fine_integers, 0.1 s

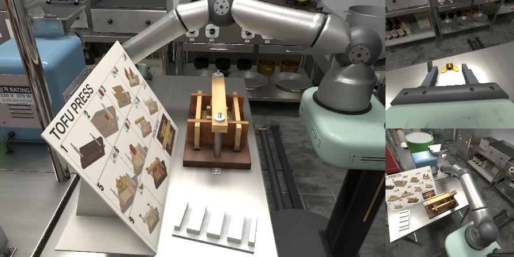R 694 -258 16, -15 -80 -58, -98 18 0, 59. Camera 443 861 522, 4 -83 -55, -100 -5 1
69400,-25767,1605,14700,-17642,7603,5913

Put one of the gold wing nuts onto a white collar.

69413,-25756,1610,14633,-17683,7566,1103
